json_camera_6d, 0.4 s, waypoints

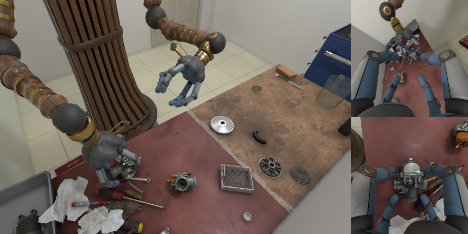R -204 182 726, 29 63 72, -13 77 -62, 103, tips 0 -61 179, 62 0 179, 0 61 179, -61 0 179. L -25 -79 725, -65 75 -14, -72 -54 44, 82, tips 0 51 179, 51 0 179, 0 -51 179, -50 0 179. Camera 711, 3 -67 -74
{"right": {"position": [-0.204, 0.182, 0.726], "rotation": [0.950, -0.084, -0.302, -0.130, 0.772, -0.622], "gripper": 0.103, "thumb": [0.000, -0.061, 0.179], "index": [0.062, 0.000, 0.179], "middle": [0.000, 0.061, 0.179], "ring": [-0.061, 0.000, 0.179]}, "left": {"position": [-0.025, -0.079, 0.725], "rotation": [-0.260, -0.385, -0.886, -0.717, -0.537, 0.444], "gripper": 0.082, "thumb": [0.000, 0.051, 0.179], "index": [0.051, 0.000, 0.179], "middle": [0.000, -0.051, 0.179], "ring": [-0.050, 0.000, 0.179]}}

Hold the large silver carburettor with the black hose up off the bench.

{"right": {"position": [-0.205, 0.190, 0.726], "rotation": [0.950, -0.084, -0.302, -0.130, 0.770, -0.624], "gripper": 0.068, "thumb": [0.000, -0.046, 0.179], "index": [0.063, 0.000, 0.179], "middle": [0.000, 0.042, 0.179], "ring": [-0.042, 0.000, 0.179]}, "left": {"position": [-0.025, -0.079, 0.725], "rotation": [-0.260, -0.385, -0.886, -0.717, -0.537, 0.444], "gripper": 0.082, "thumb": [0.000, 0.051, 0.179], "index": [0.051, 0.000, 0.179], "middle": [0.000, -0.050, 0.179], "ring": [-0.051, 0.000, 0.179]}}
